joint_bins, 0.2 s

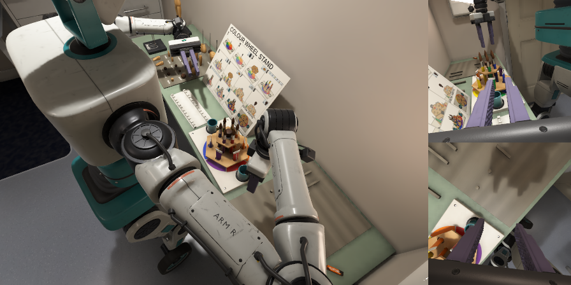R joints 90 89 -92 138 -91 89 121, 286 -336 172, 0 0 -100, -95 -32 0, 57. L joints 54 50 -67 73 -31 89 -101, 415 150 201, -36 -91 -20, -93 37 0, 20. Torso joints 372. Base. Camera -13 -482 787, 38 44 -82, 77 -63 2

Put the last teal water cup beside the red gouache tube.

done
